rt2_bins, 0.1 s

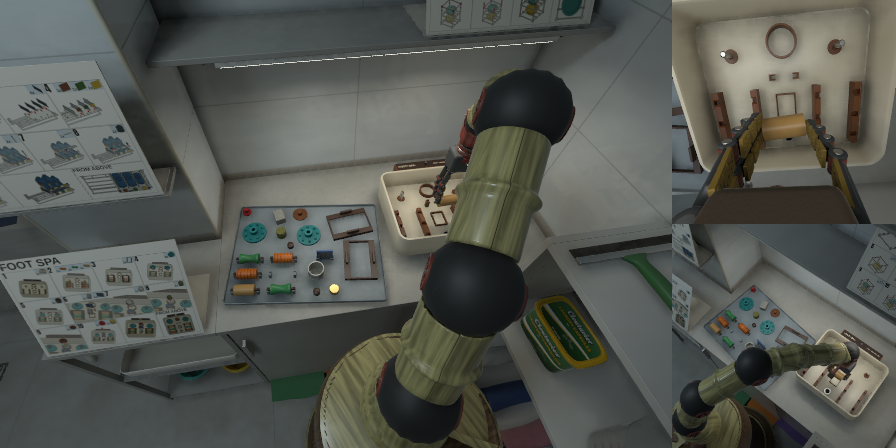R 410 -518 986, 1 1 -100, -44 -90 -1, 60. Base. Camera 38 145 1738, 50 -32 -81, -54 -84 0

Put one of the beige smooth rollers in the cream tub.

0 124 109 126 127 128 130 156 128 128 128
